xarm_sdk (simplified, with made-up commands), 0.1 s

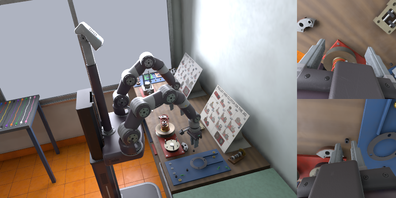R 466 -104 61, 0 0 -100, 27 -96 0, 23. L 445 188 140, 1 0 -100, 50 -87 1, 94. Base. Camera 43 -1240 1188, 12 84 -53, 97 -21 -11
right.set_servo_cartesian([466.4, -103.6, 60.6, 179.9, 0.3, 15.5])
right.set_gripper_position(207)
left.set_servo_cartesian([444.7, 187.8, 140.5, 179.7, -0.4, 29.7])
left.set_gripper_position(850)
base.move(0.0, 0.0, 0.0)

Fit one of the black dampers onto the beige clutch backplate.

right.set_servo_cartesian([465.2, -103.5, 46.8, 179.9, 0.3, 15.5])
left.set_servo_cartesian([444.6, 187.8, 140.5, 179.7, -0.4, 29.7])
base.move(0.0, -0.2, 0.0)
